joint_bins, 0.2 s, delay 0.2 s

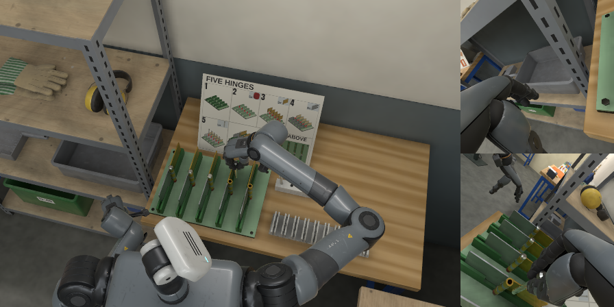R joints 52 60 -51 112 93 -61 -26, 533 -80 203, 0 0 -100, 16 99 0, 0, tips 17 39 123, 24 53 125, 6 55 125, -14 43 56. L joints -26 26 -20 132 -17 -79 60, 385 295 56, 0 0 -100, -82 -57 0, 96, tips 17 13 122, 29 -106 123, 6 -107 125, -18 -107 121. Torso joints 784. Base. Camera -193 -179 1537, 50 8 -86, 11 -99 -3

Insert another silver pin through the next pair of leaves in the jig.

127 128 127 134 123 131 131 0 128 128 128 128 128 128 128 128 128 128 128 128 128 128 128 128 128 128 128 255 128 128 128 128 128 128 128 128 128 128 128 128 128 128 128 128
